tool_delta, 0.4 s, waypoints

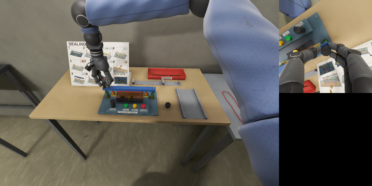R -207 450 553, 0 100 -1, -83 0 56, 23, tips 0 -24 176, 15 20 177, -15 22 177. Base. Head -4 43. Camera 573, 0 69 72, 100 0 0

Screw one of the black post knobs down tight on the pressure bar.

R500500500499499543485t500512496i500489496m500489496 B500500500
